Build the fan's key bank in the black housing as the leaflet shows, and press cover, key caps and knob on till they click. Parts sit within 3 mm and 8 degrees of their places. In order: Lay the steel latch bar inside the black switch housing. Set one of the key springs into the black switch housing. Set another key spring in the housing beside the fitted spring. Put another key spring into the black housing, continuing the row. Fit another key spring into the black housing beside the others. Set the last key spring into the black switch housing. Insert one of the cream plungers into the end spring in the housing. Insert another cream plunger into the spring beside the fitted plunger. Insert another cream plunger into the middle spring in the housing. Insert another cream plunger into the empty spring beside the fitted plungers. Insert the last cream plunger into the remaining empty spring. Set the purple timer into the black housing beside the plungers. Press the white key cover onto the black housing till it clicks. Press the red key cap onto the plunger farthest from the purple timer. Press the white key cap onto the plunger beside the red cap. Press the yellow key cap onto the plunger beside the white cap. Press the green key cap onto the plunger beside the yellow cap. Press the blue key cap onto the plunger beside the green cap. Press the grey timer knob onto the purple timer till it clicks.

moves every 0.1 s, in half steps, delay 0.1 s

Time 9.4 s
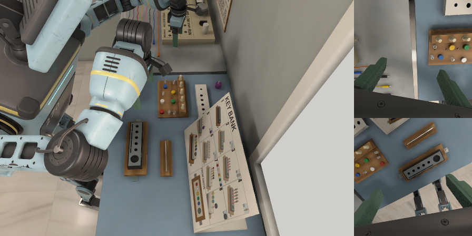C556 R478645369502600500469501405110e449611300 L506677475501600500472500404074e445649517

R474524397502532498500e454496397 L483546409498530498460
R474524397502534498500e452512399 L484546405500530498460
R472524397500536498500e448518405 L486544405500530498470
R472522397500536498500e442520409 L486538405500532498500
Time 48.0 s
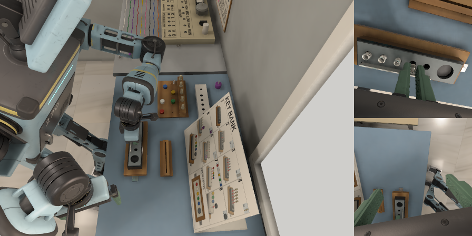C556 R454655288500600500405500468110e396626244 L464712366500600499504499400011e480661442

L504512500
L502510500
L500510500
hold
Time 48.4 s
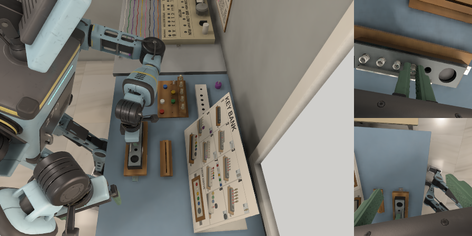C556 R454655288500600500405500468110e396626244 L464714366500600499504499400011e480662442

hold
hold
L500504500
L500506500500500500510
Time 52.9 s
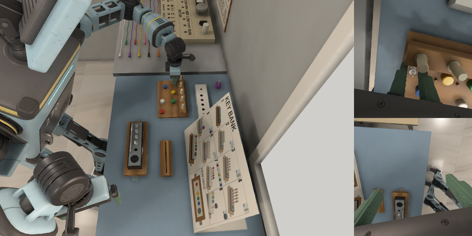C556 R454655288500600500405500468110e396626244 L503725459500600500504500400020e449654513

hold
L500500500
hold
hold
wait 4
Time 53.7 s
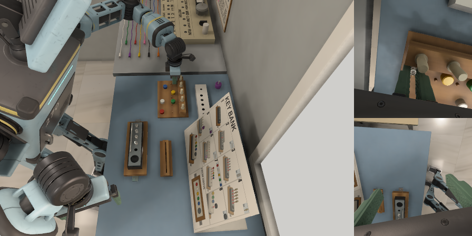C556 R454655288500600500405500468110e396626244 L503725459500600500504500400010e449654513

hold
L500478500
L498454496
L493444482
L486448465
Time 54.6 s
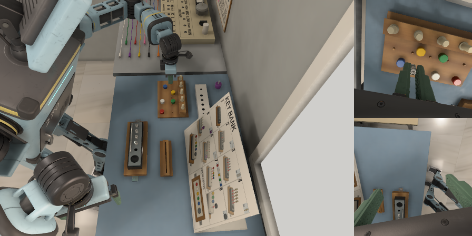C556 R454655288500600500405500468110e396627244 L497708440501600500504500400010e456651507

L462480402
L462484402e550500439
L464486400
L464486402500498500500
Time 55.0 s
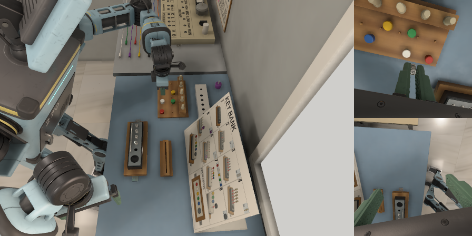C556 R454655288500600500405500468110e396626244 L488704418501600500504500400010e467652493

L462486402
L462488402
L462490400e539500408
L462494400e532498404
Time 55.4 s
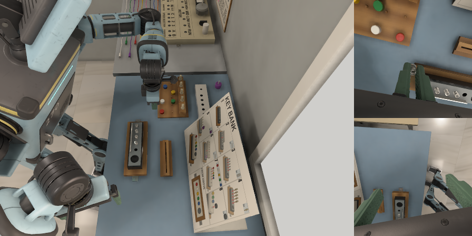C556 R454655288500600500405500468110e396626244 L480701396501600500505500400010e477653474

L462496402e524502402
L460498402498502500500e518502401
L460504402
L460510404
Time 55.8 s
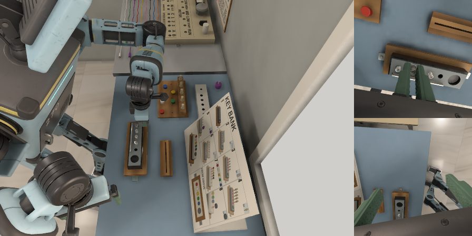C556 R454655288500600500405500468110e396627244 L471701375500600500504500400010e482653452

L465520412
L470534428500502500500
L481544457
L493544482
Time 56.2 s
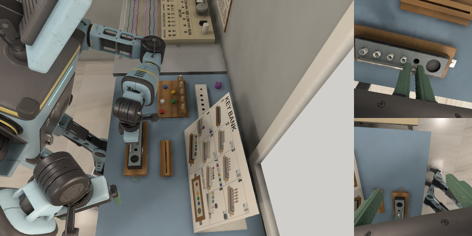C556 R454655288500600500405500468110e396627244 L464707359501600500503500400010e480657435

L500526496
hold
L500500500
hold
L500502500
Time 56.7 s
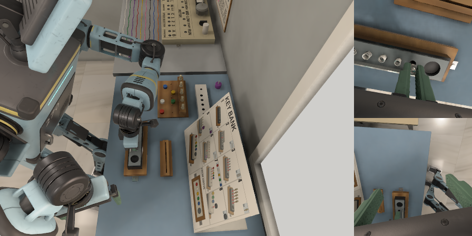C556 R454655288500600500405500468110e396627244 L464711359501600500503499400010e480659435

L498508500
L496512500
L500514500
L504512502
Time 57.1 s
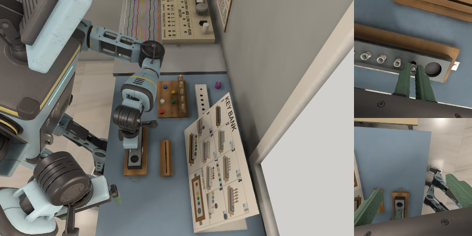C556 R454655288500600500405500468110e396627244 L464713359501600500503499400010e479661435

L504510502
L502508500
L500506500
hold
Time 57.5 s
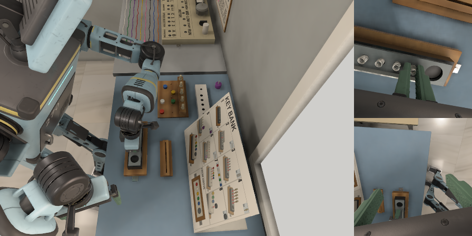C556 R454655288500600500405500468110e396627244 L464715359501600499503499400010e479662435

hold
hold
L500504500
L500506500500500500510
L500504500500500500507
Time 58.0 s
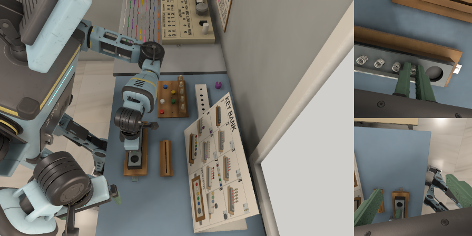C556 R454655288500600500405500468110e396627244 L464716359501600499503499400016e479662436

hold
hold
L498496500
L500478500e504482500
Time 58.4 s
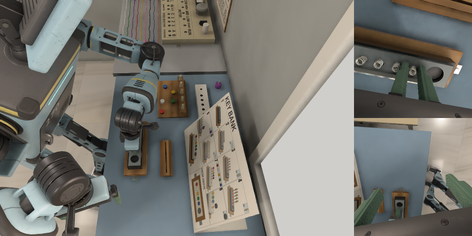C556 R454655288500600500405500468110e396627244 L464716359501600499503499400017e479662436

L504456504500500500505e506470504
L519448521e509470521
L535454542e511474545
L552466563e508480568
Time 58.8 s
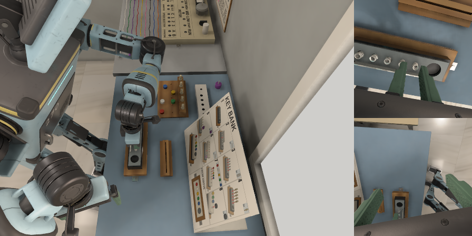C556 R453655288500600500405500468110e396627244 L468706363501600500503500400022e481656441

L567478576498498502500e503484584
L571492582
L571500582500500500500
L571504582
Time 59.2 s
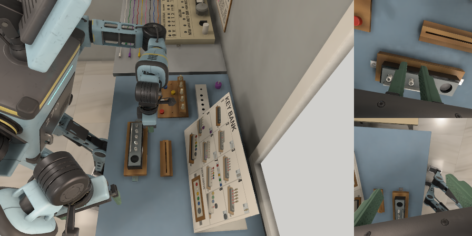C556 R454655288500600500405500468110e396626244 L483703381500600499504499400022e481654459

L573508582
L573510582
L573512580e485492557
L571512578
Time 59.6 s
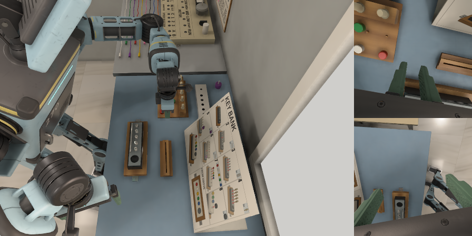C556 R454655288500600500405500468110e396626244 L498705397500600499504499400022e478654471

L569510574
L556508561
L541508542
L521504523
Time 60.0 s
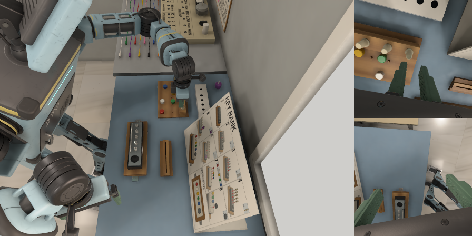C556 R454655288500600500405500468110e396627244 L512707412500600499504499400022e474653481

hold
L500500500
L500500498502500500500
hold
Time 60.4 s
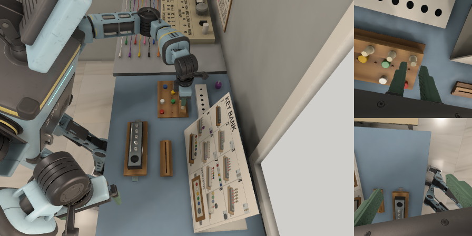C556 R454655288500600500405500468110e396627244 L513707413500600500504500400022e474653481

hold
L502514500
L502528500
L502532500
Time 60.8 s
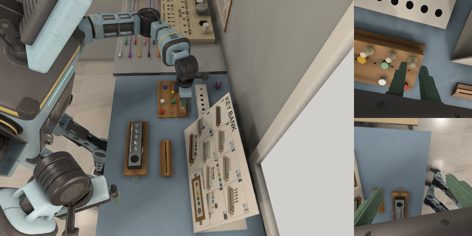C556 R454655288500600500405500468110e396627244 L513710413500600500504500400022e474654481

L500526500
L500518500
L500512500
hold
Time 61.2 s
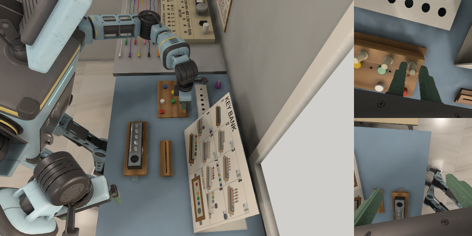C556 R454655288500600500405500468110e396627244 L513715413500600500504500400022e474657480

L500502500
L500500500500500500478
hold
hold
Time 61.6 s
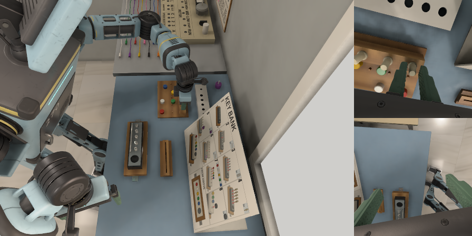C556 R454655288500600500405500468110e396627244 L513715413500600500504500400014e474657480

hold
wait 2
L500484500e502486502
Re500494502 L500466500
L500456500
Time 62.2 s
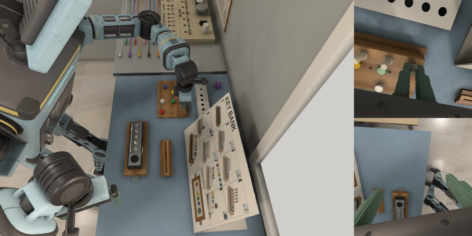C556 R454655288500600500405500468110e396626244 L513713413500600500504500400010e474654481

L498456498
L486458493
L469460482
R500500500 L444468467502498500500
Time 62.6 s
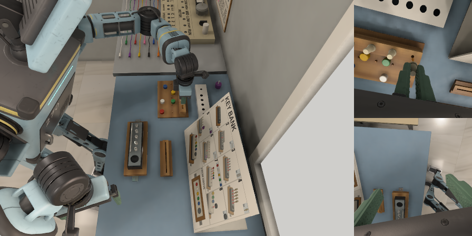C556 R454655288500600500405500468110e396626244 L511703412500600500504500400010e475651481

L423476455502496500500
L411486449500496500500
L407494449500496502500e509500477
L403500452e512498467
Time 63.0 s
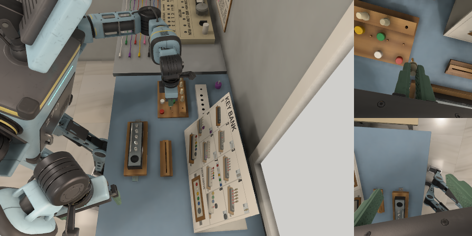C556 R454655288500600500405500468110e396626244 L494699402501600501507500400010e476650477

L403504452500502500500
L405506452
L411502455498504500500
L430502464498504500500
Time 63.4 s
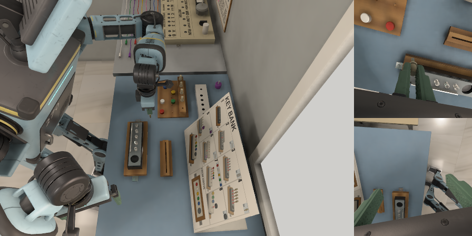C556 R454655288500600500405500468110e396626244 L475699393501600501506501400010e479651470

L448500475498504500500
L471500486
hold
hold
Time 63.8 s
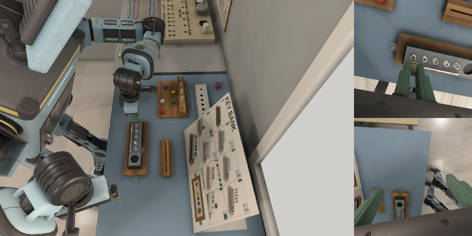C556 R454655288500600500405500468110e396626244 L463699387501600499503499400010e480653462

hold
L500506500
L500512500
L500516500
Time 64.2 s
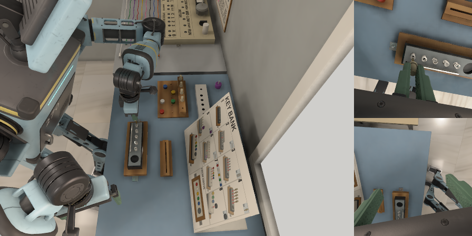C556 R454655288500600500405500468110e396626244 L463700387501600499504499400010e480653463

L500516500
L500518500
L500520500
L500520500
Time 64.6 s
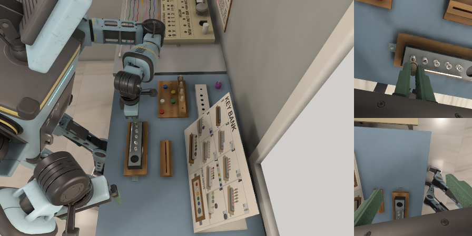C556 R454655288500600500405500468110e396626244 L463704387501600499504499400010e480656463

L500518500
L500516500
L500514500
L500508500
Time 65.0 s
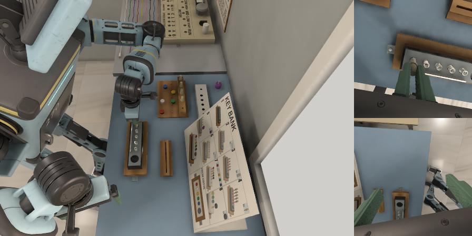C556 R454655288500600500405500468110e396626244 L463708387501600499503499400010e479658463

hold
hold
L500506500
L500512500500500500510
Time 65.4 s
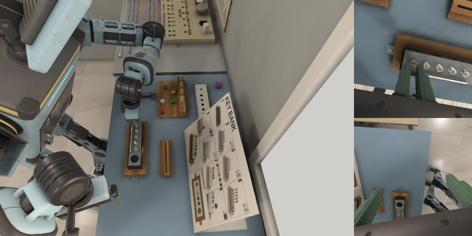C556 R454655288500600500405500468110e396626244 L463709387501600499503499400010e479658463

L500510500500500500507
hold
hold
L500496500
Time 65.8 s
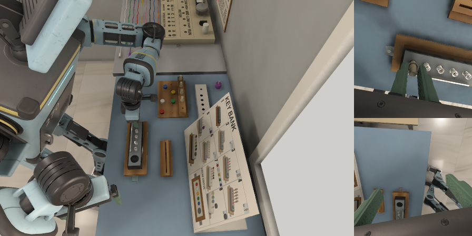C556 R454655288500600500405500468110e396626244 L463710387501600499503499400017e479659463

L500478500
L502460502
L510454507e504466508
L525456517500500500504
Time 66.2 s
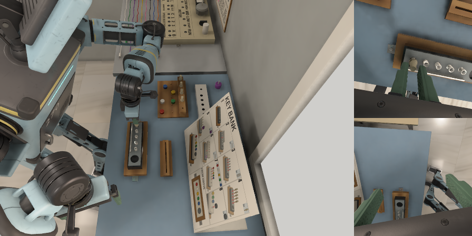C556 R454655288500600500405500468110e396626244 L464703387501600499503499400017e480655464

L548468533
L569482550500500502500
L578494559
L580504561498498500500
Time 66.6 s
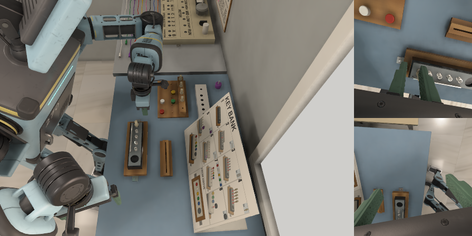C556 R454655288500600500405500468110e396626244 L477698397500600499503499400021e477651475

L578512563
L576518564500500500500
L576524562
L576524562502500500500e484498531
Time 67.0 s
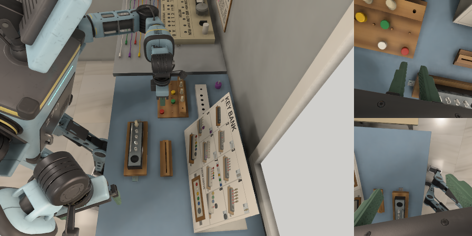C556 R454655288500600500405500468110e396626244 L495702411500600499504499400021e472652486

L576522558e487496523
L573520554e491496517
L559516541e496502506
L544510529
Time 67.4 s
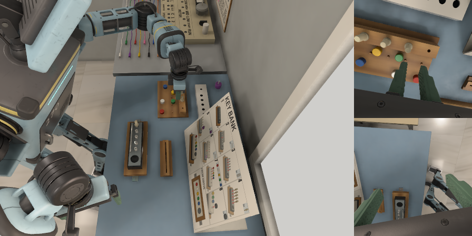C556 R454655288500600500405500468110e396626244 L510707422499600499504499400021e470652490

L523504515
hold
hold
hold
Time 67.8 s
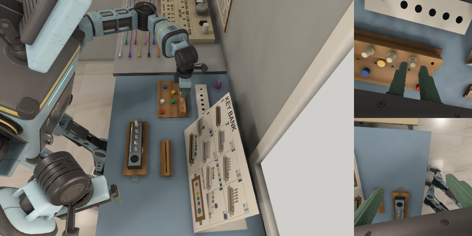C556 R454655288500600500405500468110e396626244 L513707424500600500504500400021e470652490

hold
L500516500
L498528500
L498532500
L500526500
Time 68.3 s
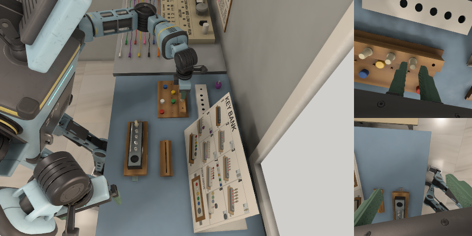C556 R454655288500600500405500468110e396626244 L513711424500600500504500400021e470654490

L500518500
L500510500
L502506500
L500504500
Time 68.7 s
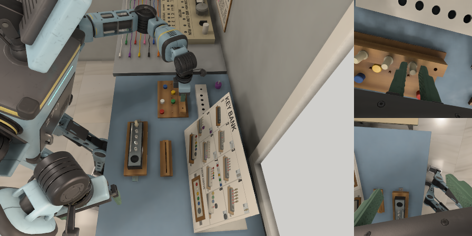C556 R454655288500600500405500468110e396626244 L513715424500600500504500400021e470656489

hold
L500500500
L500500500502500500478
hold
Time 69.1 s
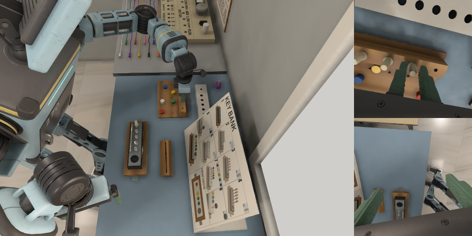C556 R454655288500600500405500468110e396626244 L513715424500600500504500400021e470656489

hold
hold
hold
hold
L500482500
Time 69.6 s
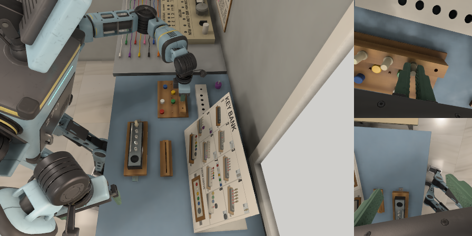C556 R454655288500600500405500468110e396626244 L513715424500600500504500400010e470656489

L500464500
L500456500
L498454498
L487448487e504474500
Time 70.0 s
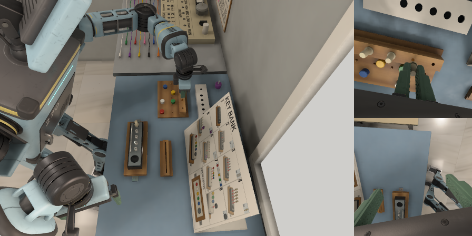C556 R454655288500600500405500468110e396626244 L513706424500600500504500400010e470652489

L470446474e506472496
L447450455500502500500
L430458440
L424464432
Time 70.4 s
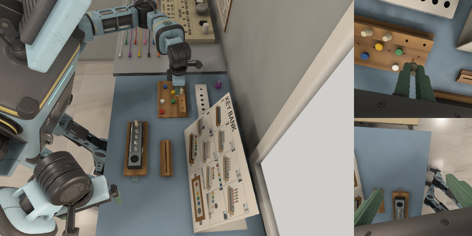C556 R454655288500600500405500468110e396626244 L502695415501600500503500400010e472648487

L422466431
L420470431
L420474431e523484447
L422482429
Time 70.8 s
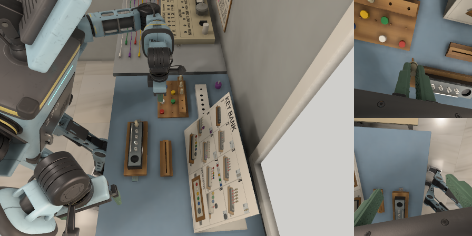C556 R454655288500600500405500468110e396626244 L484689400501600500503500400010e477645476

L421492427
L423504426
L430512430
L447528447
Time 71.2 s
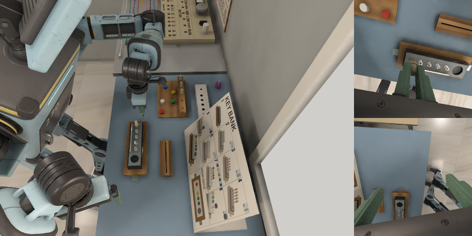C556 R454655288500600500405500468110e396626244 L468689384500600500503500400010e481645460

L468540468
L487546487
L498544496
L500528500
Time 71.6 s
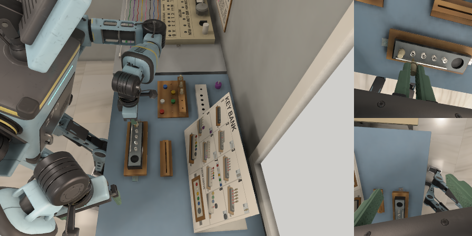C556 R454655288500600500405500468110e396626244 L463698379500600500503500400010e481651455

hold
hold
hold
L502506500
L502512500
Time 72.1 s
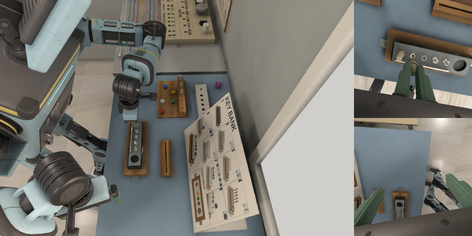C556 R454655288500600500405500468110e396626244 L463699379500600500503500400010e481652455

L502514502e500500502
L500516502
L500518500
L500520500500500498500
